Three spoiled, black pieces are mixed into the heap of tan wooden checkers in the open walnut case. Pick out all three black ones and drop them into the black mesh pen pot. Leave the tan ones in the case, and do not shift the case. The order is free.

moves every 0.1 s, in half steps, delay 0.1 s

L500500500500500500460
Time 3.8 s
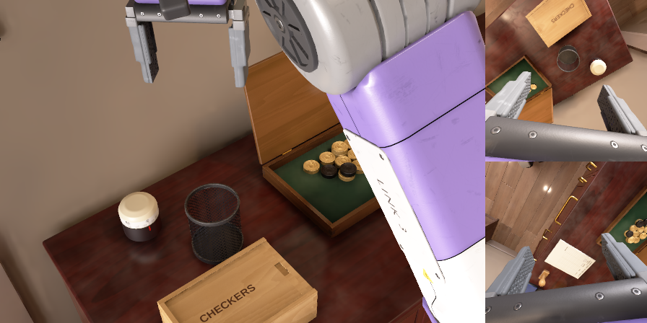C543 R600606396500600500401500516094e636537332 L484597390500600500401500516094e516534323

L509512508500500500460
L525530520500500500460
L541552532
L551566543
L558574547500500500460
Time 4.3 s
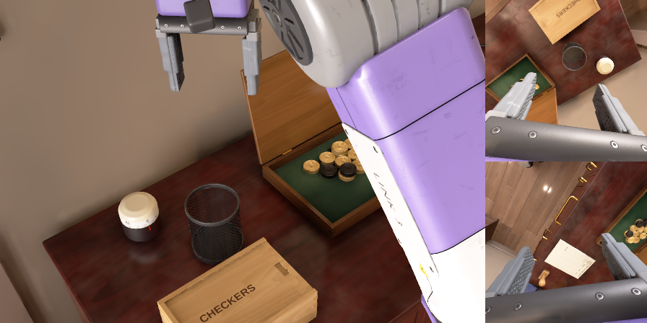C543 R600606396500600500401500516094e636537332 L490604395500600500401500516073e516535325

L560574548500500500472
L560574548
L558574547
L558574547
L558576547
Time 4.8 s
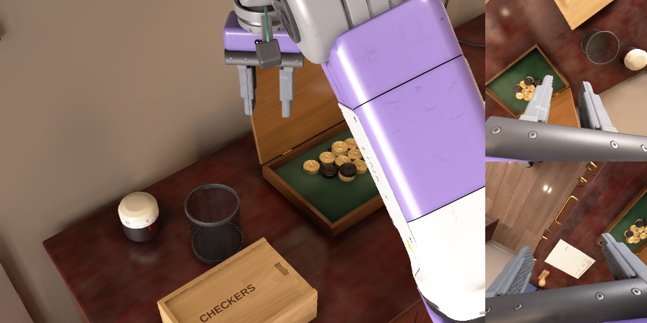C543 R600606396500600500401500516094e636537332 L506624408500600499401500516038e517540338

L559576545
L559576545
L558576547
L556576546
L556576546
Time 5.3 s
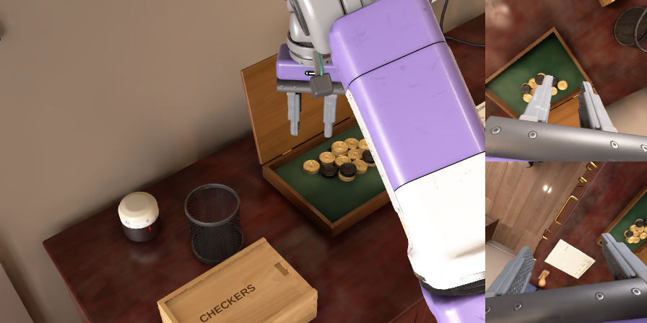C543 R600606396500600500401500516094e636537332 L521645421500600499401500516038e520549354

L556578543
L554578542
L550580540
L541570532
L525554520
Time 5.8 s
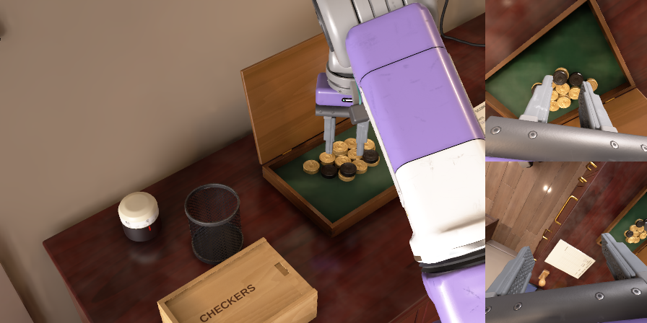C543 R600606396500600500401500516094e636537332 L536666432500600499401500516038e527564370

L511530509503500499500
L503512502
hold
hold
L498518503
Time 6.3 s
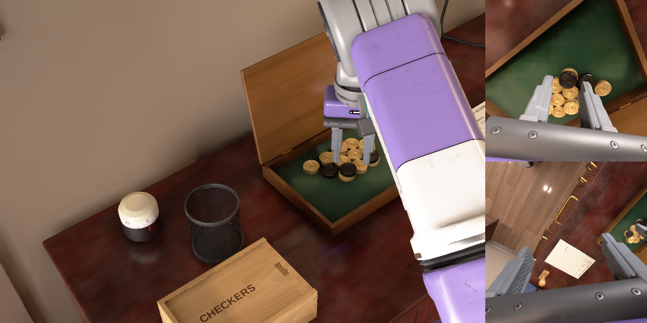C543 R600605396500600500401500516094e636537332 L538672434500600500401500516038e530569373

L495534504
L496538502
L497530501
L500516500
L500506500
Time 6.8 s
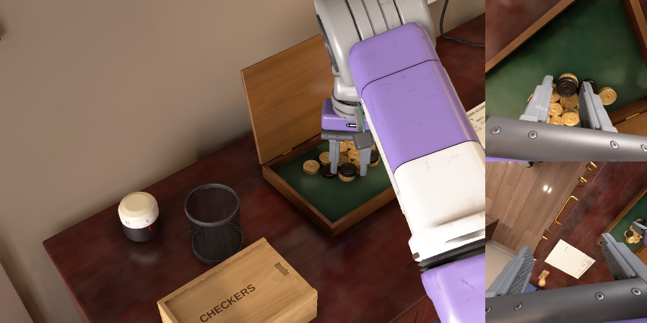C543 R600606396500600500401500516094e636537332 L537679434500600500401500516038e530574376

hold
L500500500500500500480
hold
hold
hold
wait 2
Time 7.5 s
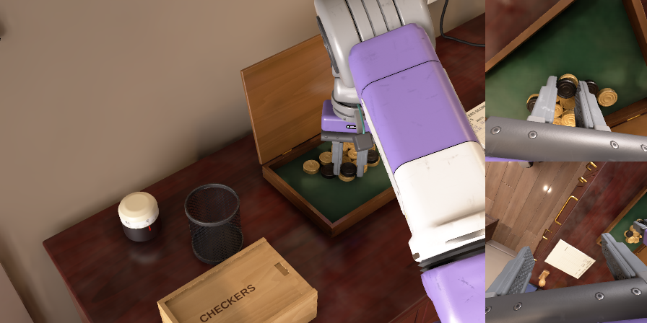C543 R600606396500600500401500516094e636537332 L537679434500600500401500516027e530574376

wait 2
L498482499
L493466496
L476462485500498500500
L452468471500494500500
L429468459498492499500
